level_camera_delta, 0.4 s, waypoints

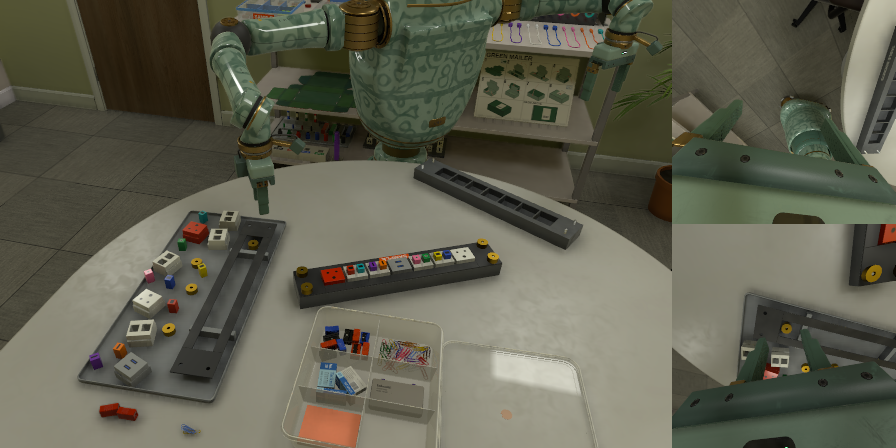R -155 638 917, 0 100 1, 31 1 -95, 46. L 691 529 1271, 0 100 0, -87 0 -50, 110. Base. Camera 763, 1 61 80, 100 -1 0

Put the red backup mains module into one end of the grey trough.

R393532514499557501500 L500500500500500500500 B500500500
